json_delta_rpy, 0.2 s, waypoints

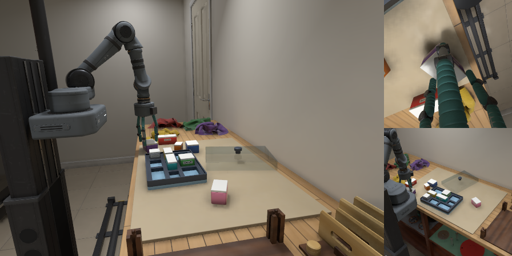R 324 255 63, 1 0 -100, -96 -28 -1, 81. Base. Camera 356 -935 396, 17 96 -23, 98 -18 -3

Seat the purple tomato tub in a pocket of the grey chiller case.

{"arm": {"position": {"x": 0.0, "y": 0.0, "z": 3.9}, "grip": 0.60}}
